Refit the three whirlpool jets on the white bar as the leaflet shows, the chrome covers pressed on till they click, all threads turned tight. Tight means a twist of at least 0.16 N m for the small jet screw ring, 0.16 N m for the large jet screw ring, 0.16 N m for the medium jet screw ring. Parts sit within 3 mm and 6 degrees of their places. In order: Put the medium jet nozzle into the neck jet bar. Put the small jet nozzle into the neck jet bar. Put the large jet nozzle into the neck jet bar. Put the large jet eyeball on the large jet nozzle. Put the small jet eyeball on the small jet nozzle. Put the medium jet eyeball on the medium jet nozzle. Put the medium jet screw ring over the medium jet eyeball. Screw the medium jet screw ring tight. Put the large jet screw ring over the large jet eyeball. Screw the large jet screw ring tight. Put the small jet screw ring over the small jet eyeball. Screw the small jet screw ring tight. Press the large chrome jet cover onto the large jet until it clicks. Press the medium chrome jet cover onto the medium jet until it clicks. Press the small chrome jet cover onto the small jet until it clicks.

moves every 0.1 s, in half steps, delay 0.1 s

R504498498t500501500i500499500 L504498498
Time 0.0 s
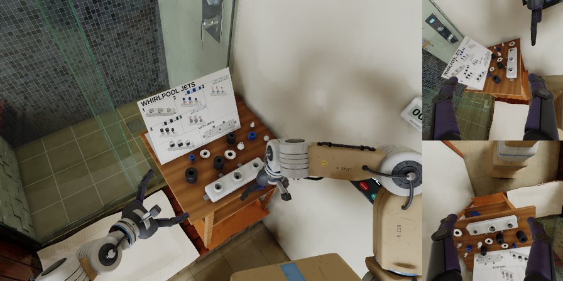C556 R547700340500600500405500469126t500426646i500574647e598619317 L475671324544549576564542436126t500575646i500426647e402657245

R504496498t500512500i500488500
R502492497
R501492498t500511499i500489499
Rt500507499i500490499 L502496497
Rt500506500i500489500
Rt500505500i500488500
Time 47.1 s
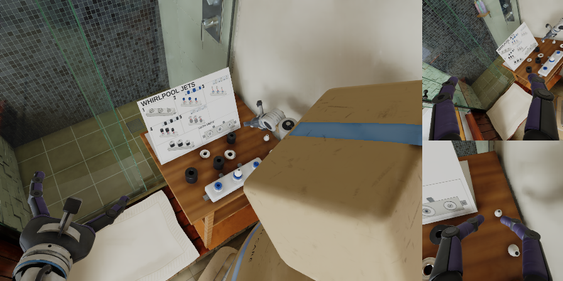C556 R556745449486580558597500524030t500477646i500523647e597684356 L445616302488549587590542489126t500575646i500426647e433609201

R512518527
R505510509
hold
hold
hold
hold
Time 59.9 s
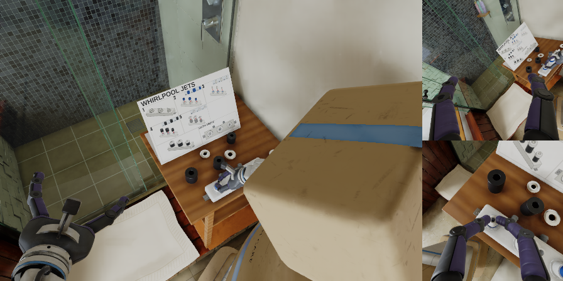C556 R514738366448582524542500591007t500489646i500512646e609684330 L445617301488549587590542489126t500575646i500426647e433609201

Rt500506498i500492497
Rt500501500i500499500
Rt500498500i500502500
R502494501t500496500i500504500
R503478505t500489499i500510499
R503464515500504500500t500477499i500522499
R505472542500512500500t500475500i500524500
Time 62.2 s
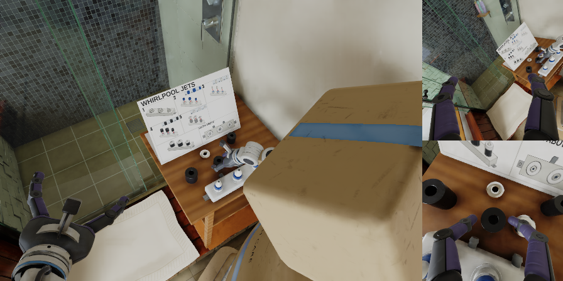C556 R515752396456583535562500578055t500464646i500536647e596687340 L445617302488549587590542489126t500575646i500426647e433609201

Rt500505500i500495500
Rt500505500i500495500
R501498498t500505500i500495500
Rt500505500i500495500
R501494498t500503499i500495499
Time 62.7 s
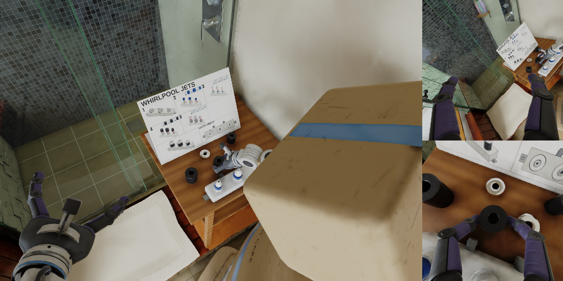C556 R515754396456583535562500578043t500471646i500531647e596688340 L445616302488549587590542489126t500575646i500426647e433609201

R503478500t500508498i500487497e508498506
R502456497t500513496i500480494
R503430487500498500500i500480494
R501414473500494500500t500514496i500479494
R500414454500490500500t500514496
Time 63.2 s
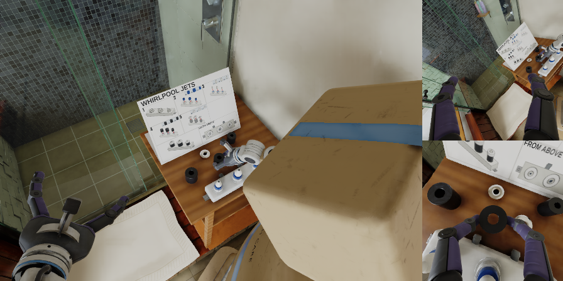C556 R515741394455583535561500579041t500472646i500529646e599687338 L445617302488549587590542489126t500575646i500426647e433609201

R500422436500486500500e519496476
R499440418500482500500e526492477
R499458405500478500500e532490482
R499484405499478502500e536488493
R499510420499480502500
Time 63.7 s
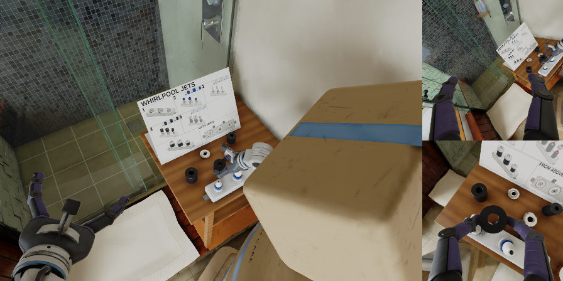C556 R514728375451583528549499587041t500472646i500529646e605685334 L445617301488549587590542489126t500575646i500426647e433609201

R501536447500486500500
R501552473
R502550491
R502534497
R503518500
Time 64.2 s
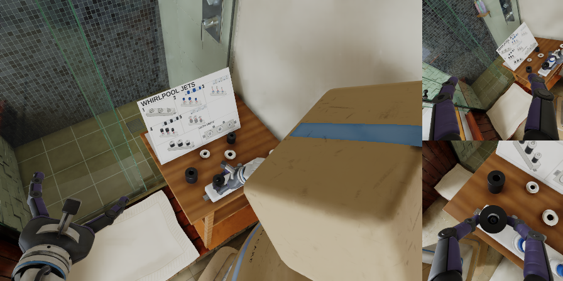C556 R514739366449582524542499591041t500472646i500529646e609684333 L445617302488549587590542489126t500575646i500426647e433609201

hold
R503498500
hold
R503498500
R503506500
R503514500499500502500
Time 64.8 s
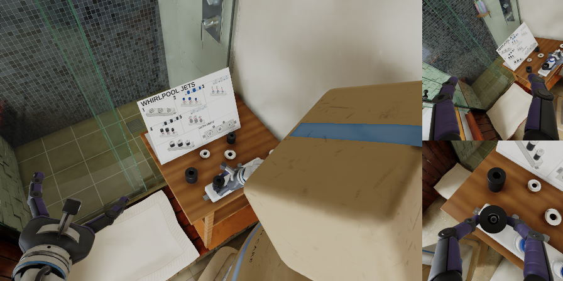C556 R514740366449582524542499591041t500472646i500529646e609684333 L445617301488549587590542489126t500575646i500426647e433609201

R503516500
R503514500
R504510501
hold
hold
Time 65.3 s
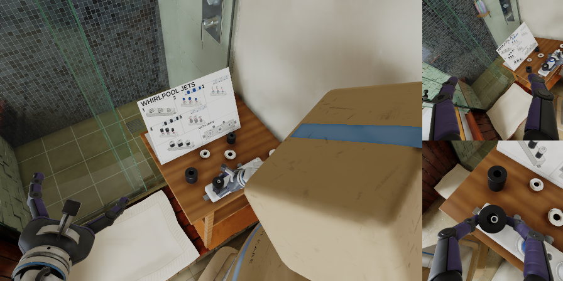C556 R514742366448582524542500591040t500471646i500528645e609684333 L445617301488549587590542489126t500575646i500426647e433609201

Ri500481496
hold
R504500501
R504492501
R504486501
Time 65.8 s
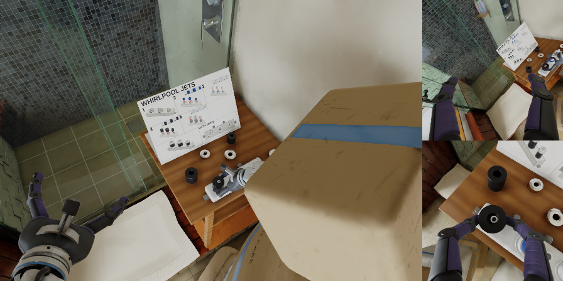C556 R514741366448582524542500591041t500471646i500529646e609684333 L445617301488549587590542489126t500575646i500426647e433609201

R503484500
R503488500
hold
hold
hold
R503506500e499502507
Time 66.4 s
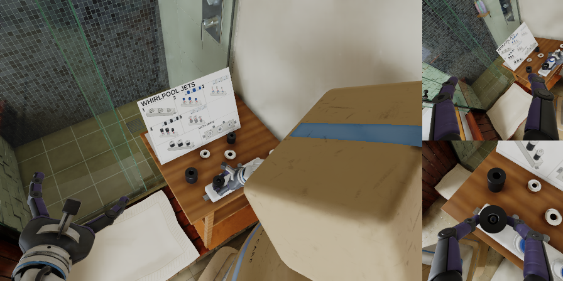C556 R514740366449582524542500591041t500471646i500529647e609684333 L445616301488549587590542489126t500575646i500426647e433609201

R503514500e497502508
R504516501
R503514500
R503508500
hold
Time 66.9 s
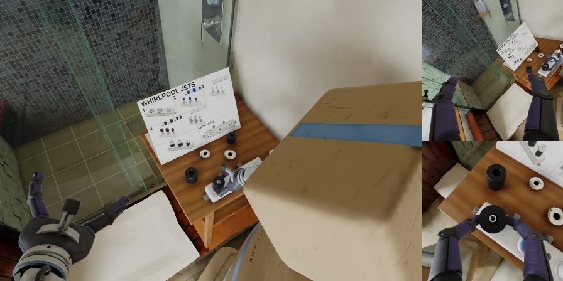C556 R514743366448582524542500591041t500471646i500529647e609684333 L445616302488549587590542489126t500575646i500426647e433609201

hold
Rt500511497i500485496
Rt500504499i500495499
Rt500499500i500501500
R501500498500500497500t500497500i500503500
R500500500496498489500t500495500i500505500
R499500502489494479500t500493500i500506500
R496498505486492469500t500495500
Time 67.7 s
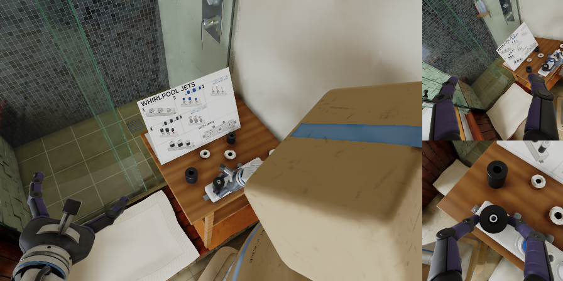C556 R514744366454587520541500591051t500466646i500534647e605685334 L445616301488549587590542489126t500575646i500426647e433609201

R498498506486492466500i500502500
R498498503486490463500
R500500500484490462500
R497500500485490460500
R497500500487490462500
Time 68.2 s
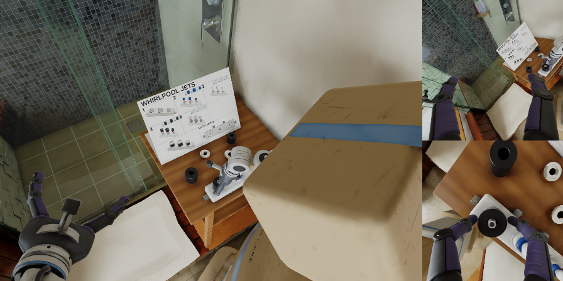C556 R514745366483598506533500594056t500464646i500536647e583689331 L445617301488549587590542489126t500575646i500426647e433609201

R498498503489492469500
R500498503493488477500
R502498501498452486500
R503498500499410494500
R503498500498388499500
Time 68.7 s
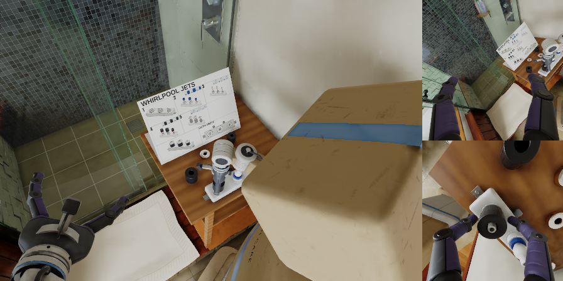C556 R513745367500600500508500600056t500464646i500536647e573688335 L445617301488549587590542489126t500575646i500426647e433609201

R503498500500386500500
R502498501500384500500
R502498501500384500500
R503498500500384500500
R503498500500384500500e469492504
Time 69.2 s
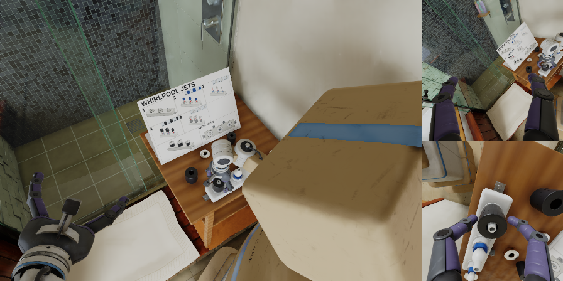C556 R513745367500600501413500550056t500464646i500536647e568687335 L445617301488549587590542489126t500575646i500426647e433609201

R503498500498386499500
R502498501498386499500e481494505
R502498501498384499500e495498503
R503498500500386500500
R504496498500384500500e498498503
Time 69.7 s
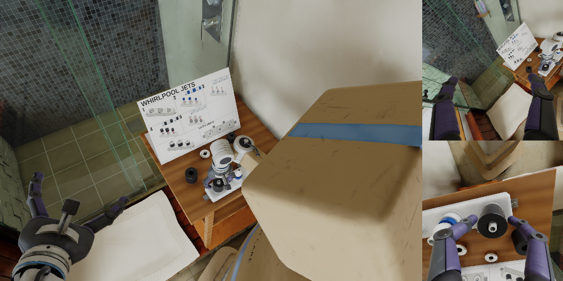C556 R513745367500600500412500452056t500464646i500536647e564686335 L445617301488549587590542489126t500575646i500426647e433609201

R503496500500384500500e502500504
R503498500500384500500
R503498500500386500500e499500504
R503498500500384500500e503500502
R504498501500382500500e502500504
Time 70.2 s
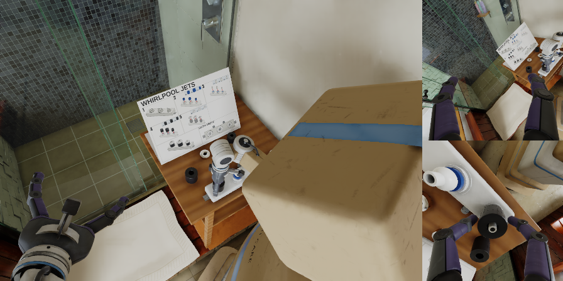C556 R513745367500600500497500400056t500464646i500536647e564686335 L445617301488549587590542489126t500575646i500426647e433609201

R503498500500384500500e498500503
R502496501500384500500e498500503
R503496500500386500500e500500503
R503498500500384500500e500500503
R503498500499386502500
